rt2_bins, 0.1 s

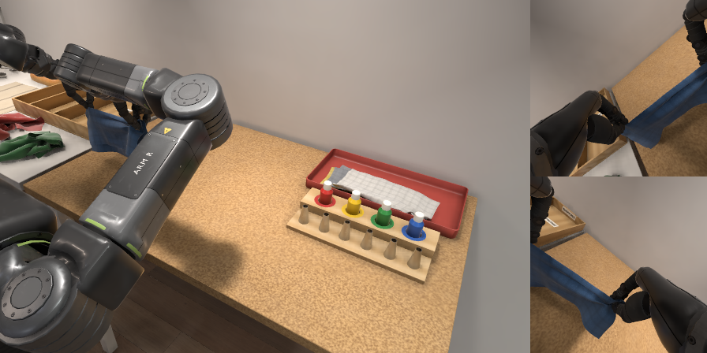R 513 141 967, 16 1 -99, 99 7 16, 0, tips 13 39 123, 24 49 125, 6 54 125, -10 43 56, -22 42 51. L 513 342 967, 15 -1 -99, -99 7 -15, 0, tips 15 -44 122, 25 -49 125, 5 -49 123, -10 -43 56, -22 -42 51. Base. Camera -25 -560 1380, 71 43 -56, 54 -84 3

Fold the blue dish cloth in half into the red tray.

0 130 128 130 128 127 128 255 128 128 128 128 128 128 128 128 128 128 128 128 128 128 128 130 128 130 128 127 128 255 128 128 128 128 128 128 128 128 128 128 128 128 128 128 128 128 128 128
